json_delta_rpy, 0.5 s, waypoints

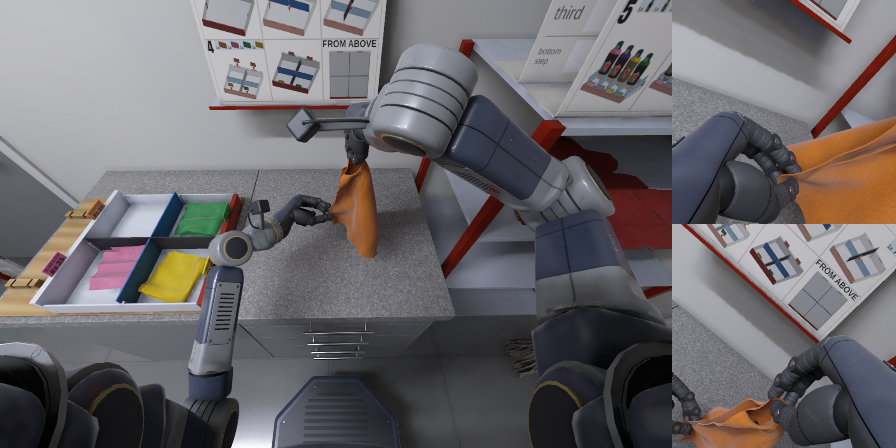R 472 -37 362, 25 3 -97, 96 13 25, 0, tips 16 45 122, 24 57 125, 6 56 124, -10 43 56, -22 42 51. L 493 16 179, 11 -93 -36, -99 -12 0, 0, tips 16 -42 123, 25 -54 125, 5 -52 123, -10 -43 56, -22 -41 51. Base. Head 0 52. Camera 109 0 638, 61 0 -79, 0 -100 0

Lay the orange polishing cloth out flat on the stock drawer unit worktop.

{"right": {"position": {"x": 0.0, "y": 0.1, "z": 0.1}, "thumb": {"thumb_x": 1.5, "thumb_y": 15.4, "thumb_z": -7.0}, "index": {"index_x": -2.2, "index_y": -10.4, "index_z": -3.9}, "middle": {"middle_x": 0.2, "middle_y": -7.6, "middle_z": -3.8}, "ring": {"ring_x": -0.2, "ring_y": 0.3, "ring_z": -0.2}, "little": {"little_x": 0.4, "little_y": 0.0, "little_z": 0.0}}, "left": {"position": {"x": 8.8, "y": 24.2, "z": 11.4}, "rotation": {"roll": 2.9, "pitch": 0.2, "yaw": -2.3}, "thumb": {"thumb_x": 1.7, "thumb_y": -19.2, "thumb_z": -9.2}, "index": {"index_x": -3.5, "index_y": 11.7, "index_z": -5.0}, "middle": {"middle_x": -0.3, "middle_y": 7.2, "middle_z": -3.6}, "ring": {"ring_x": -0.1, "ring_y": -0.3, "ring_z": -0.1}, "little": {"little_x": 0.4, "little_y": 0.0, "little_z": -0.1}}, "base": {"forward": 0.0, "left": 0.2, "turn_left": 0.0}}
